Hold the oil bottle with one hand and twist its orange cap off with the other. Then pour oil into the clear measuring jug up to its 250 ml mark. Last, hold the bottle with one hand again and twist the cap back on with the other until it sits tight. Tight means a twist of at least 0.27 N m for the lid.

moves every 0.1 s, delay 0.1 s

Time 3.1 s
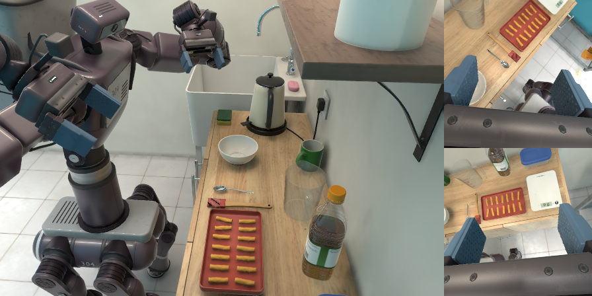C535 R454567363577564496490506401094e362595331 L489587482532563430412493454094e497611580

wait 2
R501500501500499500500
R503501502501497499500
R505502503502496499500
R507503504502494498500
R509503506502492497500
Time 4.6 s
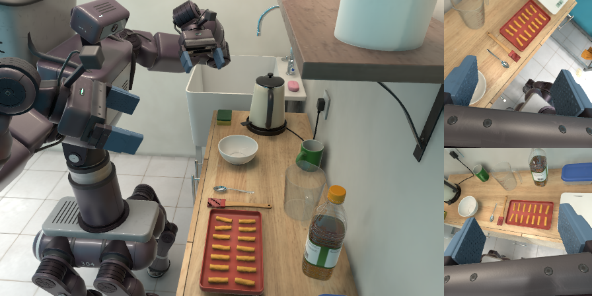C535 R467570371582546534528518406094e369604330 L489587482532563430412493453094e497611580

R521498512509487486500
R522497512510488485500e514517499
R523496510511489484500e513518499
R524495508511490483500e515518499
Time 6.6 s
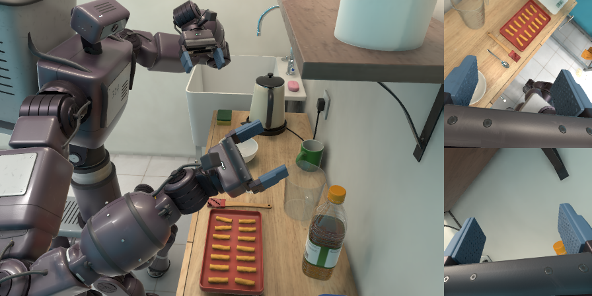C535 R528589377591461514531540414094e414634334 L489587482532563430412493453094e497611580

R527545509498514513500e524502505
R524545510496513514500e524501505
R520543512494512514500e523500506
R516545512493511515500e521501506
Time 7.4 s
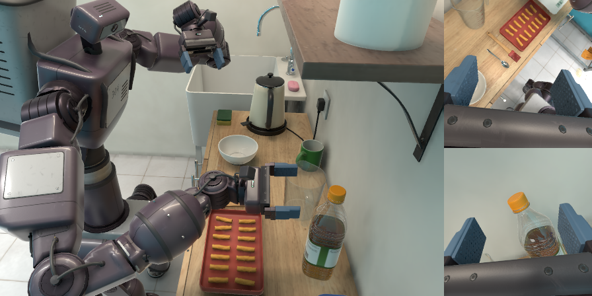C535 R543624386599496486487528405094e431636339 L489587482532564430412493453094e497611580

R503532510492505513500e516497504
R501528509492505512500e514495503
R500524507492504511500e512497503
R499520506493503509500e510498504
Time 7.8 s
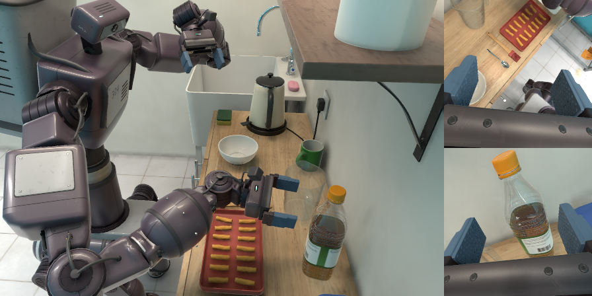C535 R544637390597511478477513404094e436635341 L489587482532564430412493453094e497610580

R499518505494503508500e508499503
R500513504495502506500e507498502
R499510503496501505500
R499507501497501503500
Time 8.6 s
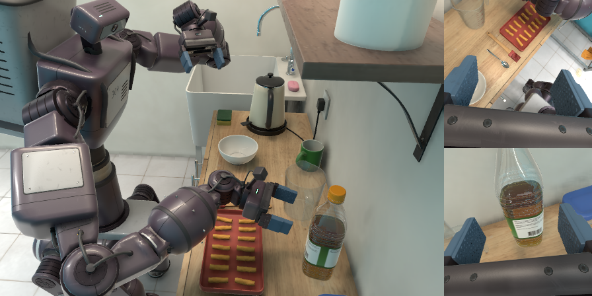C535 R544645392594521473472500404094e440635342 L489587482532563430412493454094e497611580

hold
R500502499
R506510498
R513520495
R520530493
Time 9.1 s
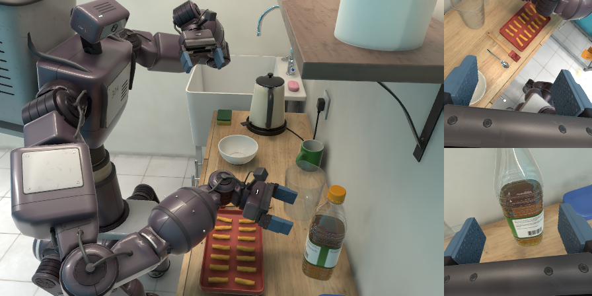C535 R545647391594521473472500404094e440636343 L489587482532563430412493454094e496611580

R523535491
R524531491500499500500
R523523492
R523513493
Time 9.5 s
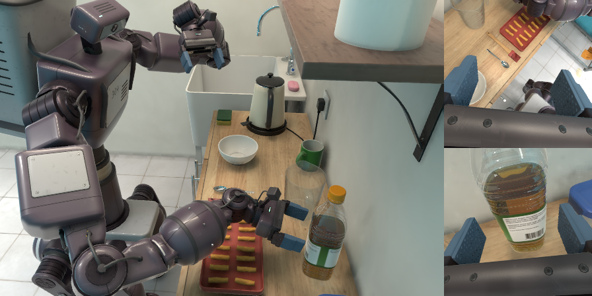C535 R554659388594521474473500404094e443641348 L489587482532564430412493453094e497611580

R523508493
R523504493
R521503494
R514501496
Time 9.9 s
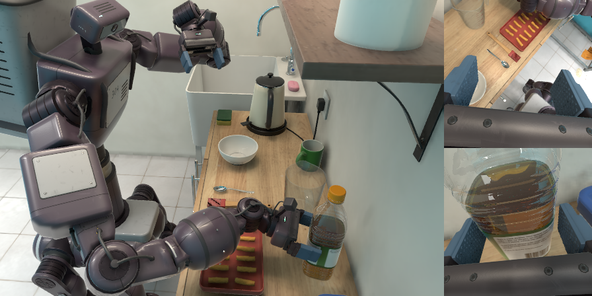C535 R564663385594521474473500404094e448642351 L489587482532563430412493453094e497611580

hold
hold
R499500500500500500460
R500500500500500500460
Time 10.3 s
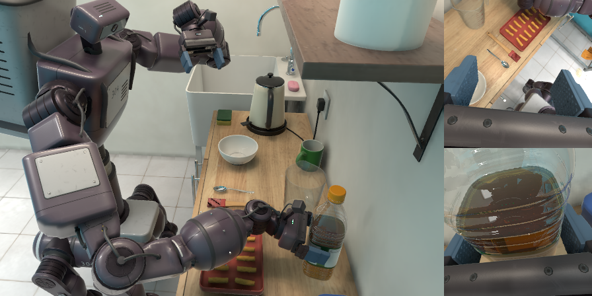C535 R566663385594521474473500404094e449641352 L489587482532563430412493454094e496611580

R500500500500500500460
hold
hold
R500500500499500500460
R500500500499500500490
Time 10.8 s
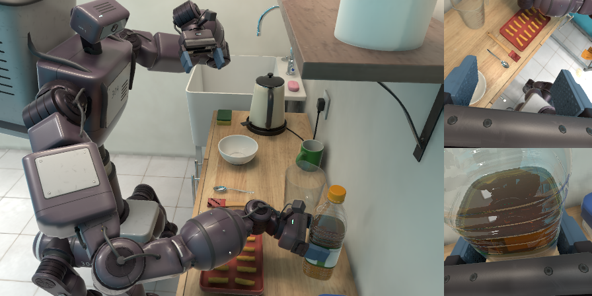C535 R566663385594521474473501404076e449641352 L489587482532563430412493454094e496611580

R500500500500500500490
R500500500500500500490
R500500500500500500490
hold
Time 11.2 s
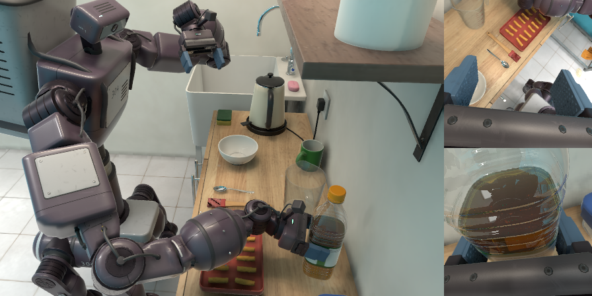C535 R566663385594521474473500404076e449641352 L489587482532563430412493454094e497611580

hold
hold
hold
hold
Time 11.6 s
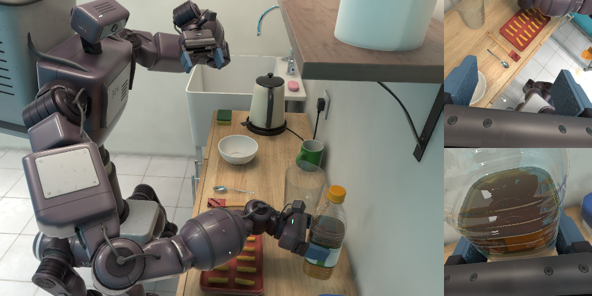C535 R566663385594521474473501404076e449641352 L489587482532563430412493454094e497611580

R499494501 L504502494503505495474
R497487502 L509503488507511490500
R496479502 L514505481511515487500
R496475502 L516505477512518485500
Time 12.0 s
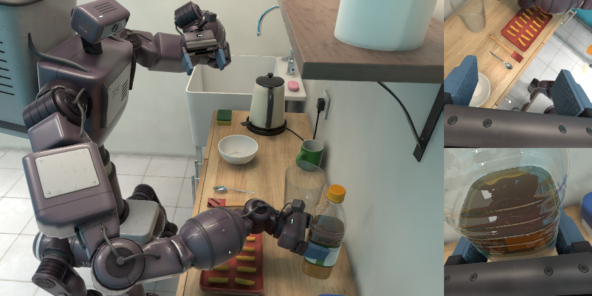C535 R565661385594522474473500404076e449640350 L491588479531565431408503462093e499609577

R495476503499500499500 L519508473513520484500
R495478504 L522509471514522483500
R493480505497499499500 L522509470515525481500
R490481505495498499500 L521507470515527480500
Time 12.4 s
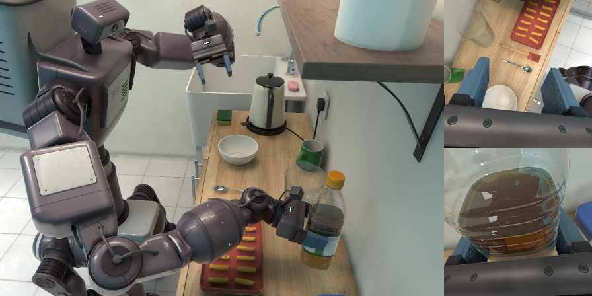C535 R563652386594521474473500404076e449636348 L499591468527571435405529492068e503605568

R487487507493497498500 L521507470515528480500
R486491508492497498500 L522508470514529480500
R485496510490496498500 L522509470514531480500
R483497511489496498500 L522508471514532480500
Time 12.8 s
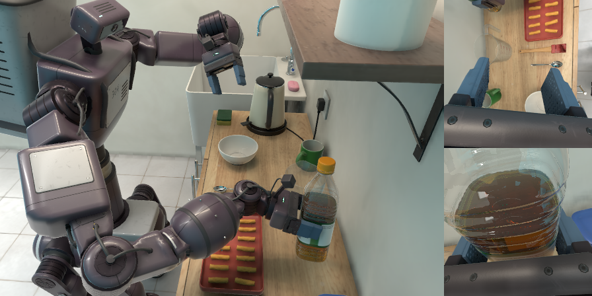C535 R558648389595517476477490403076e447634345 L508594456523577441422551536068e506599558

R482498512488495498500 L522507471514533480500
R481498512488495497500 L521508470514534481500
R482498512488495497500 L522508470513534482500
R482499511488495498500 L522508470512533482500e503491468
